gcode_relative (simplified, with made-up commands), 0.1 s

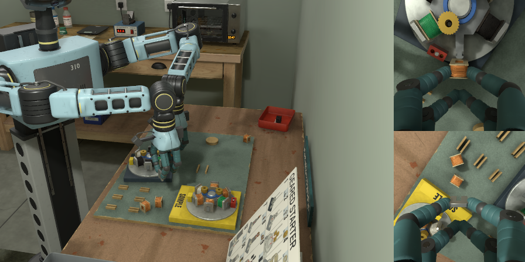R 554 21 121, 0 0 -100, -94 33 0, 18, tips 19 -18 130, 19 17 130, -19 5 130, -19 -4 131. L 419 191 68, 0 0 -100, -94 34 0, 16, tips 19 15 129, 19 -17 131, -19 -4 130, -19 5 130. Base. Camera 1252 -618 733, -60 66 -46, 74 67 -1

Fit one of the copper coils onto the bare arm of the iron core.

T1 G91 G1 X0.0 Y0.0 Z0.0 A0.0 B0.0 C0.0 S3.2
T2 G91 G1 X-1.0 Y-0.1 Z-0.8 A-0.3 B-0.3 C0.1 S1.4
